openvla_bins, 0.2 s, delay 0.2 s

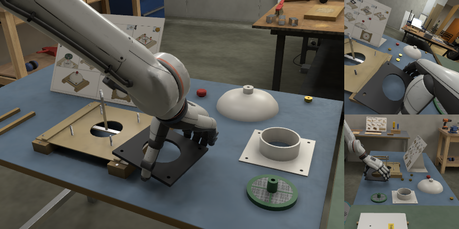R -5 92 819, -15 80 58, 56 -41 72, 136, tips 22 -22 171, 30 158 172, 5 158 174, -18 158 169, -40 147 145. Base. Camera 526, -4 -88 -47

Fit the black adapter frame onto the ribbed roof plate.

109 96 128 128 128 128 255 128 128 128 128 128 128 128 128 128 128 128 128 128 128 128 128 128 128
